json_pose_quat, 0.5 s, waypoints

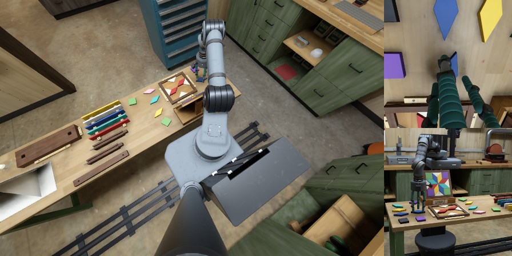R 584 -320 30, 0 0 -100, -68 -73 0, 60. Base. Camera -12 139 839, 31 -19 -93, -52 -85 0
{"arm": {"position": [0.584, -0.320, 0.030], "rotation": [0.001, 0.930, -0.367, -0.001], "gripper": 0.060}, "base": [0.000, 0.000, 0.000]}

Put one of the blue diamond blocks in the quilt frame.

{"arm": {"position": [0.585, -0.320, 0.023], "rotation": [0.001, 0.930, -0.367, 0.000], "gripper": 0.039}}
